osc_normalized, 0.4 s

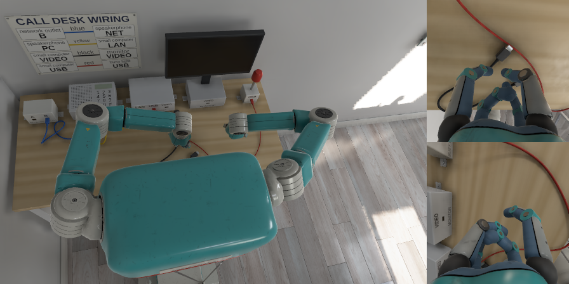R 371 -287 94, 31 -22 -92, -75 54 -38, 0, tips 0 13 105, 22 0 123, 0 -16 78, -22 0 123. L 363 -47 73, 14 -2 -99, 71 -69 11, 0, tips 0 17 123, 20 0 123, 0 17 79, -20 0 123. Base. Camera -165 91 1196, 40 -22 -89, -21 -97 15

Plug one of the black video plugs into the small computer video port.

[0.000, 0.000, 0.000, 0.000, 0.000, 0.000, 1.00, 0.000, 0.000, 0.000, 0.000, 0.000, 0.000, 0.000, 0.000, 0.000, 0.000, 0.000, 0.000, -0.035, 0.022, -0.145, -0.306, -0.163, 0.062, 1.00, 0.000, 0.000, 0.000, 0.000, 0.000, 0.000, 0.000, 0.000, 0.000, 0.000, 0.000, 0.000, 0.000, 0.000, 0.000]
